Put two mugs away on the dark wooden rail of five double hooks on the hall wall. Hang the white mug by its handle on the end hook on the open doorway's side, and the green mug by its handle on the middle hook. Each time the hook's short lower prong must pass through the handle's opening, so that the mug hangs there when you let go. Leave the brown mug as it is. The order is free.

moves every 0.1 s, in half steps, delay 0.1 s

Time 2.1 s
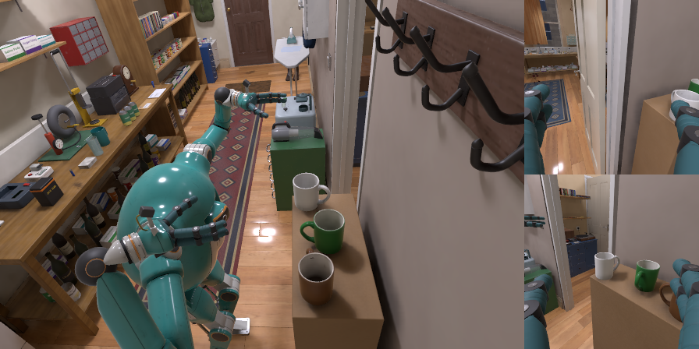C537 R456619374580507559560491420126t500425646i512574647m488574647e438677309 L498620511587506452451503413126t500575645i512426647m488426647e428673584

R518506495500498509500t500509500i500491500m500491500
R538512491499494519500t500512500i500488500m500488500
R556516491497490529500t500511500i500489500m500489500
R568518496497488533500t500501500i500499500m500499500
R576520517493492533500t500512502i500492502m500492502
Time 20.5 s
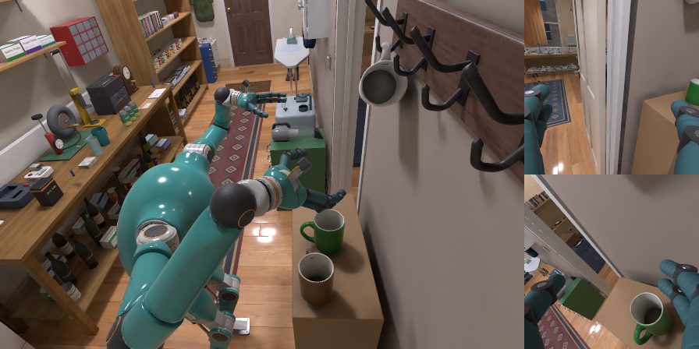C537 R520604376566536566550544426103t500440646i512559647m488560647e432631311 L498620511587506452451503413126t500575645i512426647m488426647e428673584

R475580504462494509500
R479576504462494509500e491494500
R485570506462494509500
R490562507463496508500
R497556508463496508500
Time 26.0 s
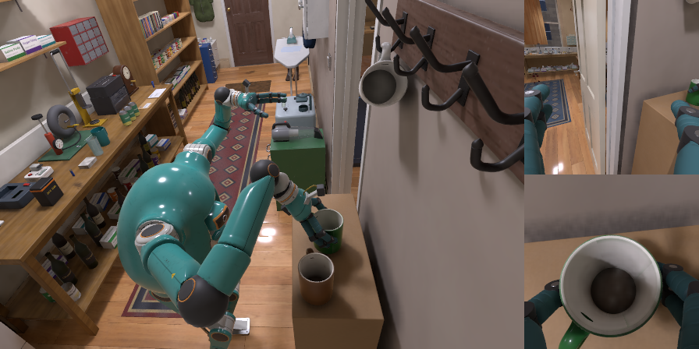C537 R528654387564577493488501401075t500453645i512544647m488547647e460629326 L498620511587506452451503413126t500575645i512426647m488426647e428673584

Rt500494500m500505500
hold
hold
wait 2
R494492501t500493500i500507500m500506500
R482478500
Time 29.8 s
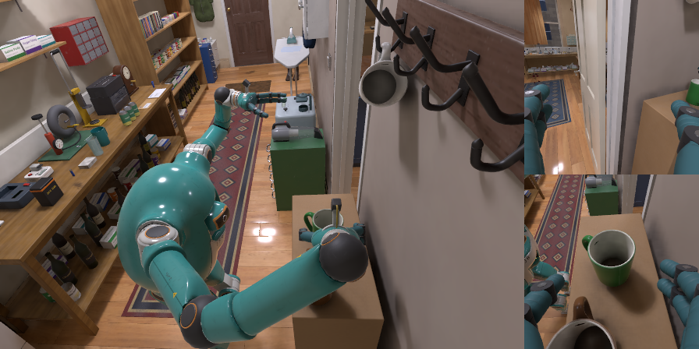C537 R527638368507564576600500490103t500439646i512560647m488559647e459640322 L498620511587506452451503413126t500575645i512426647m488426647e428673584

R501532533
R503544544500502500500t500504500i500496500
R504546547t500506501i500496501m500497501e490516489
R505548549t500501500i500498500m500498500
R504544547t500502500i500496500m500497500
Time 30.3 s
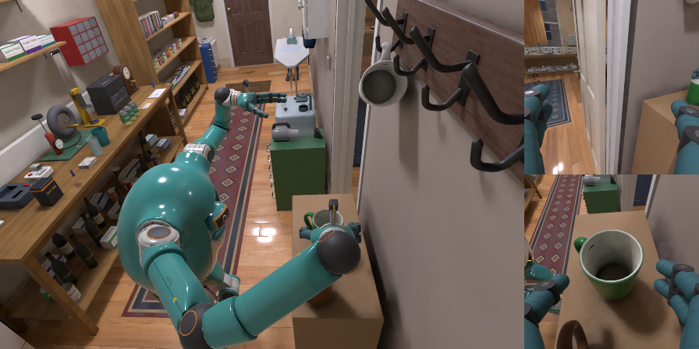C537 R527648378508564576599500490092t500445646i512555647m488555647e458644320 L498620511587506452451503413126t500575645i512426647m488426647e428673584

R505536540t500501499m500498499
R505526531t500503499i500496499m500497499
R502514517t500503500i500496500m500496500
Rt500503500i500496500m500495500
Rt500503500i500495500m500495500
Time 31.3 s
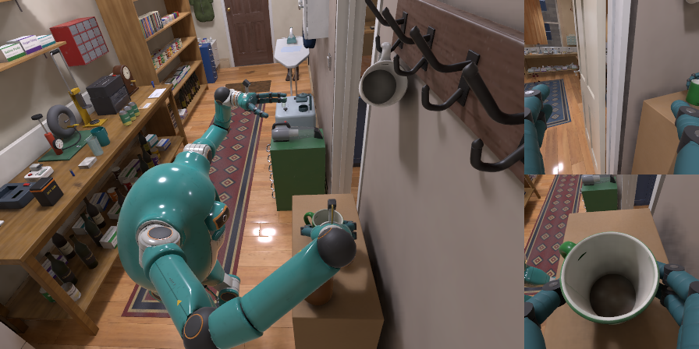C537 R528655386508564576599500490075t500452645i512544647m488544647e459647320 L498620511587506452451503413126t500575645i512426647m488426647e428673584

Rt500507500i500494500m500494500
Rt500520498i500484498m500484498
R500496500t500531495i500474496m500474496
R499480498t500532494i500474496m500474496
R496456497t500534492i500473495m500472495
R495434494503502501500t500534492
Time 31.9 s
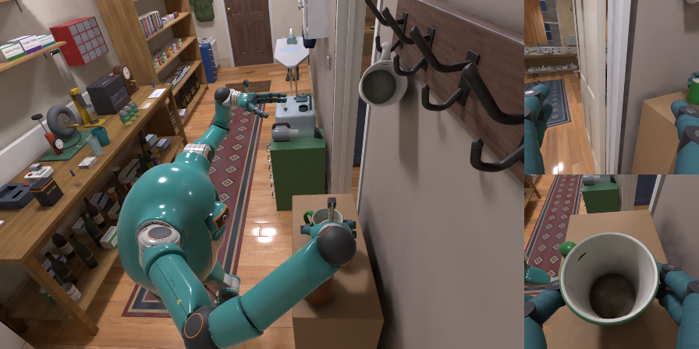C537 R528652386508564576599500490070t500455645i512541647m488542646e459647320 L498620511587506452451503413126t500575645i512426647m488426647e428673584

R492422489506506503500
R489424483515512508500
R489428479523518513500
R489434474525522514500e471488483
R487434471528522515500e466486482
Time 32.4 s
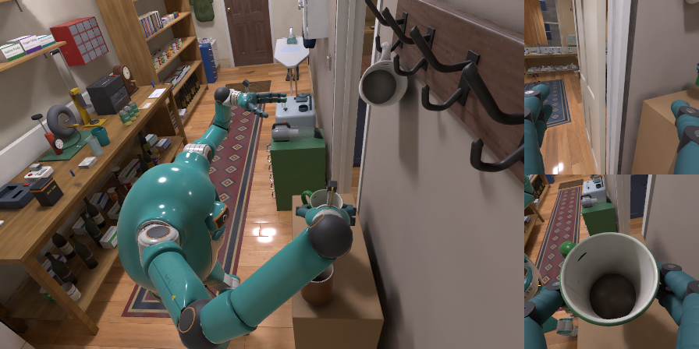C537 R526633382512555583597509479069t500455645i512541647m488542646e458641320 L498620511587506452451503413126t500575645i512426647m488426647e428673584

R486436469528520515500
R485434467527520513500
R486444464526522516500
R485438463528522515500
R484440461528522515500
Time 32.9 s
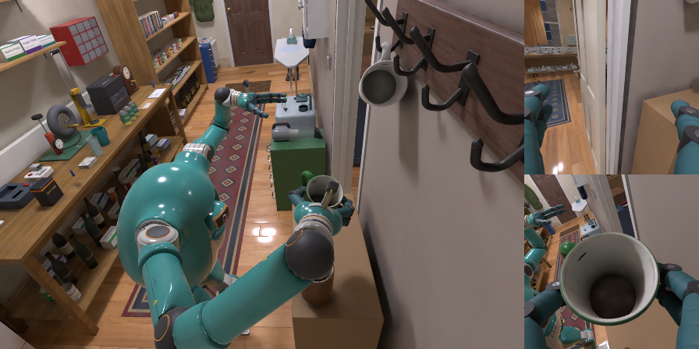C537 R523615373525535590589530464069t500455645i512541647m488542646e449639316 L498620511587506452451503413126t500575645i512426647m488426647e428673584

R484442461528520515500
R484442461528520515500
R486444460528522515500
R485446458528522515500
R487446457528520515500
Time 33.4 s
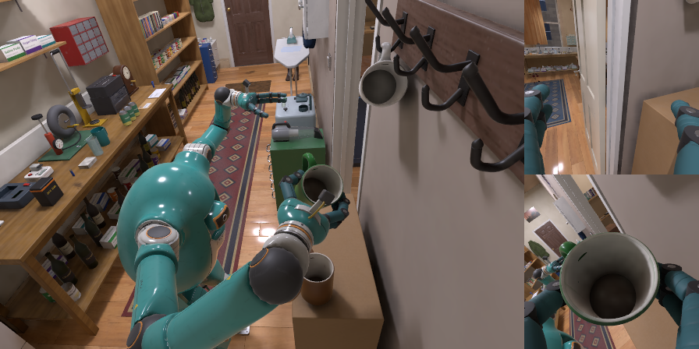C537 R519599362540516590575551458069t500455645i512541647m488542646e439637311 L498620511587506451451503413126t500575645i512426647m488426647e428673584

R488446459527520513500
R489448461527522513500
R490452464526522516500
R492452463526522516500
R495452464528522515500
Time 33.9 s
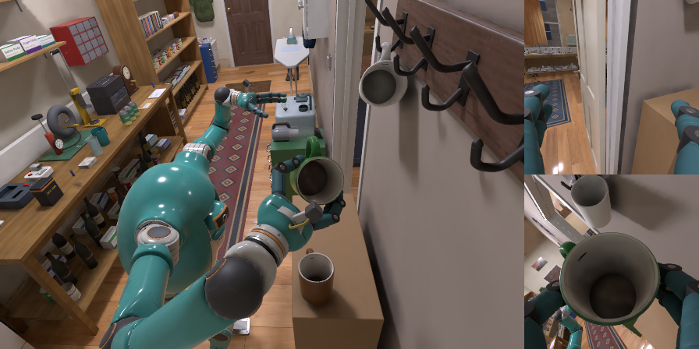C537 R517585351557500582558571460069t500455645i512541647m488542646e428634309 L498620511587506452451503413126t500575645i512426647m488426647e428673584

R496454466528520515500
R497456468528520515500
R500458470528522515500
R502458474528522515500
R506460477526522516500
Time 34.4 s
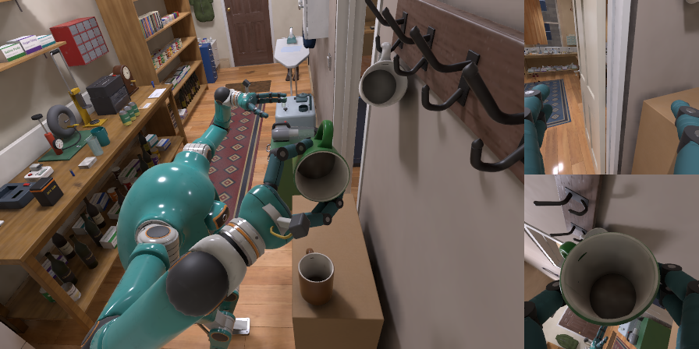C537 R517573342573490567539587471069t500455645i512541646m488542646e422632309 L498620511587506452451503413126t500575645i512426647m488426647e428673584

R510462481526522516500
R512464485528522515500
R512468489527520513500
R512472494523518513500
R513478495519514510500
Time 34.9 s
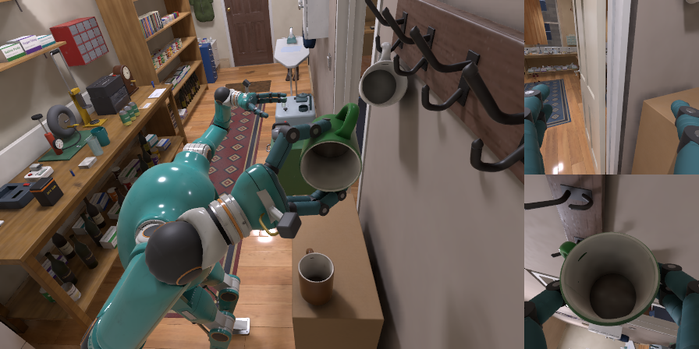C537 R520563337586486548523596487069t500455645i512541646m488542646e422629310 L498620511587506452451503413126t500575645i512426647m488426647e428673584

R512482498515512508500
R506490499509508504500
hold
hold
hold
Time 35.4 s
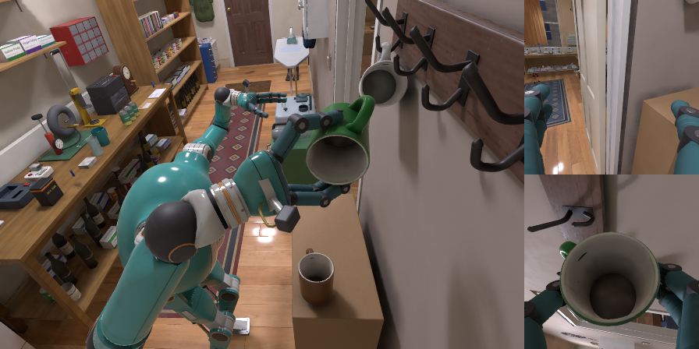C537 R522560336590486541517598494069t500455645i512541646m488542646e425628311 L498620511587506452451503413126t500575645i512426647m488426647e428673584

hold
hold
R514488497
R529476494
R538474496501500497500
R540478495
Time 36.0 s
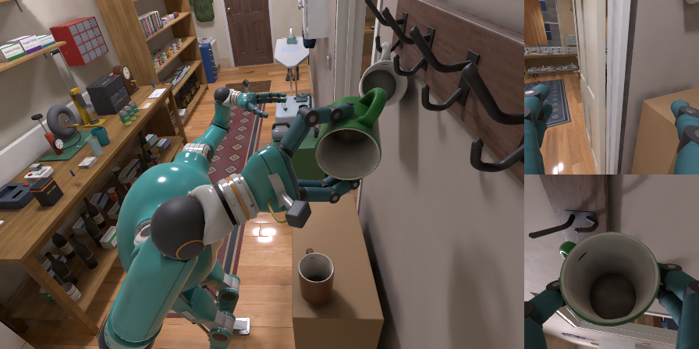C537 R526557335590486541518598494069t500455645i512541646m488542646e430627312 L498620511587506452451503413126t500575645i512426647m488426647e428673584

R536482495
R532484497
R529490499
R525498500
R521502498
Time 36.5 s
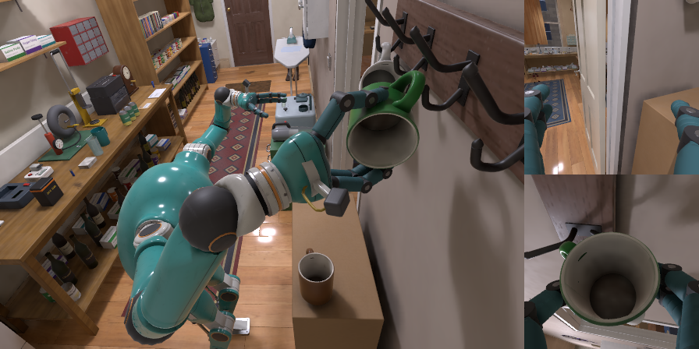C537 R535553334590486541519598494069t500455645i512541646m488542646e441624317 L498620511587506452451503413126t500575645i512426647m488426647e428673584

R519504497
R516508496499500498500
R514510497496500497500
R513512495493500495500
R512510494487498493500
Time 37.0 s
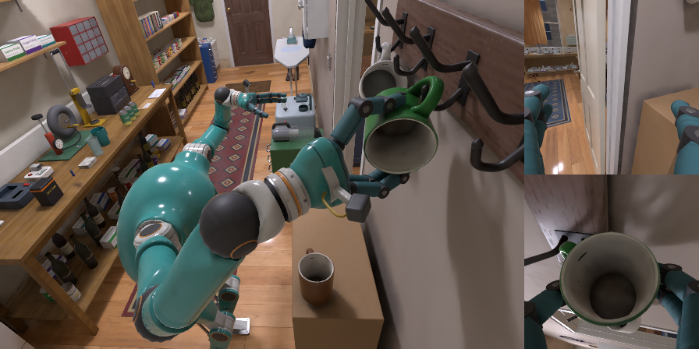C537 R540555334590485541520598492069t500455645i512541646m488542646e444624318 L498620511587506452451503413126t500575645i512426647m488426647e428673584

R513512491484498490500
R513510491480498488500
R515512490477496487500
R512510489476496488500
R510510488476498488500
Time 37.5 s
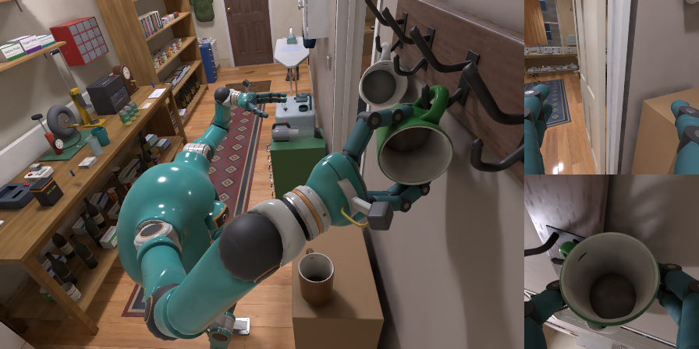C537 R544559331587485546530592475069t500455645i512541646m488542646e448626320 L498620511587506452451503413126t500575645i512426647m488426647e428673584

R509508491476498488500
R509510491477496487500
R507508492480496488500
hold
R504502498496500500500
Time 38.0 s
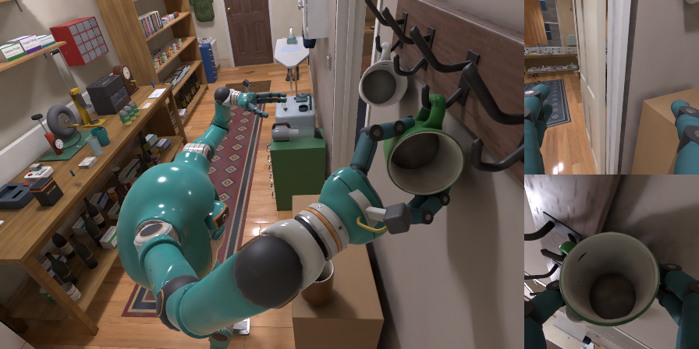C537 R546561328584485552540581458069t500455645i512541646m488542646e453625323 L498620511587506452451503413126t500575645i512426647m488426647e428673584

hold
hold
R502504499t500526496i500480497m500479497
Rt500509500i500493500m500493500
Rt500499500i500501500m500501500
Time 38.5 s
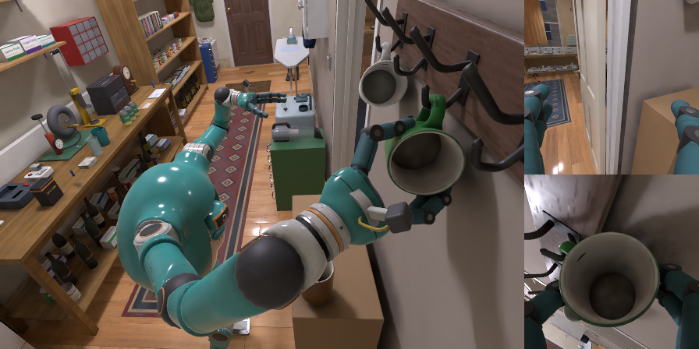C537 R546561328584486552540581457070t500455645i512541647m488542646e453624324 L498620511587506452451503413126t500575645i512426647m488426647e428673584

Rt500498500i500502500m500502500
Rt500498500i500504500m500504500
Rt500498500i500505500m500505500
Rt500493500i500510500m500508500
R498498501t500495500i500507500
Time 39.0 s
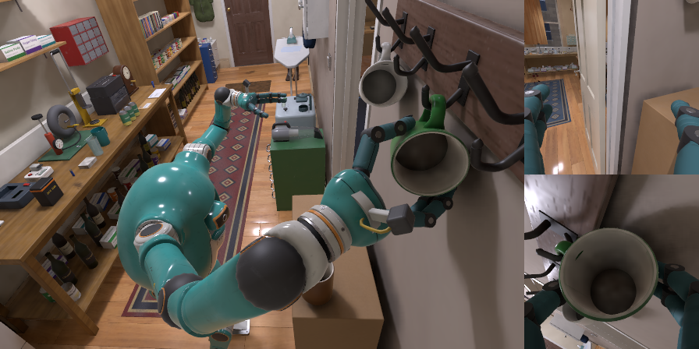C537 R546562328584486552540581457078t500451645i512546647m488547647e453624324 L498620511587506452451503413126t500575645i512426647m488426647e428673584

Rt500497500
hold
hold
hold
R497500499t500498500i500503500m500503500
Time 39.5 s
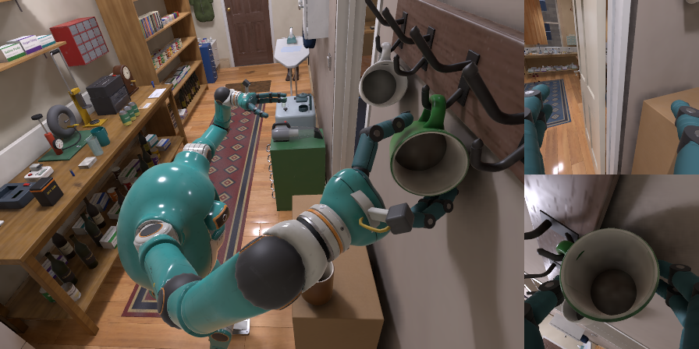C537 R546562328584486552540581457088t500447645i512552647m488552647e453624324 L498620511587506452451503413126t500575645i512426647m488426647e428673584

R485502492t500490500i500510500m500510500
R468506483t500491500
R452514473
R439520469e440526459
R429524467499500498500e425528456
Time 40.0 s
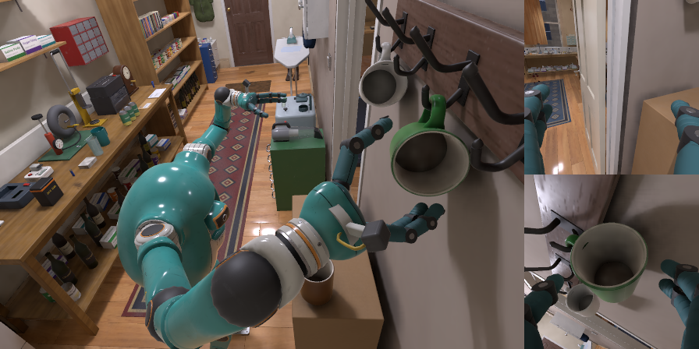C537 R538564324584486552540581457106t500438645i512561647m488561647e448627319 L498620511587506451451503413126t500575645i512426647m488426647e428673584

R428526470
R437520474
R453518479
R475510491
R492502497
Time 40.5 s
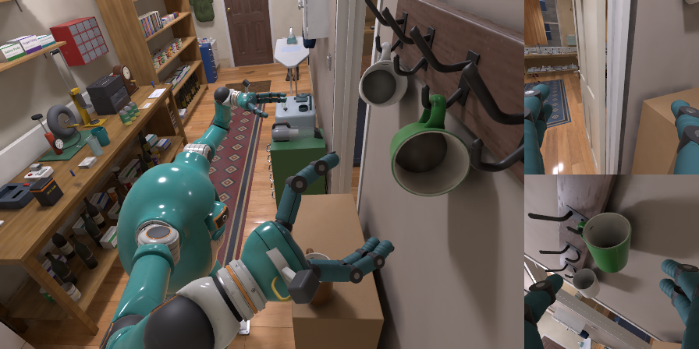C537 R523570317584486552540581457107t500438645i512561647m488561647e429633310 L498619511587506451451503413126t500575645i512426647m488426647e428673584

hold
hold
hold
hold
R502502499
hold
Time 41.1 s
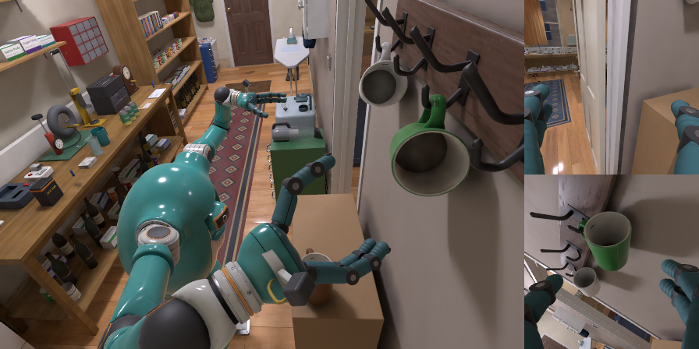C537 R522570317584486552540581457107t500438645i512561647m488561647e428633310 L498620511587506452451503413126t500575645i512426647m488426647e428673584

hold
hold
hold
hold
hold
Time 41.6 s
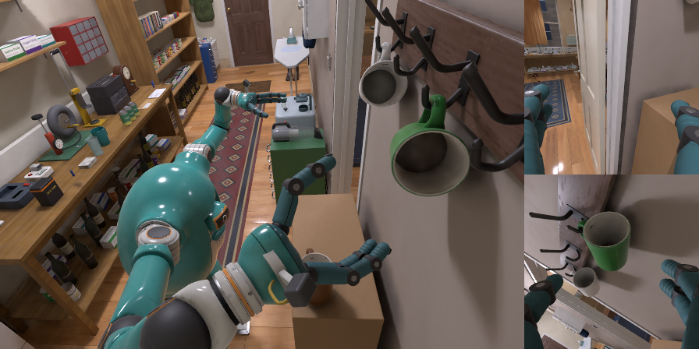C537 R522570317584486552540581457107t500438645i512561647m488561647e428633310 L498620511587506452451503413126t500575645i512426647m488426647e428673584

hold
hold
hold
hold
hold
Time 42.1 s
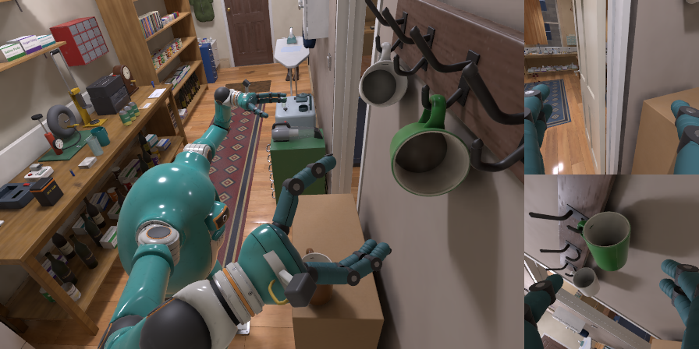C537 R522570317584486552540581457107t500438645i512561647m488561647e428633310 L498620511587506452451503413126t500575645i512426647m488426647e428673584

done
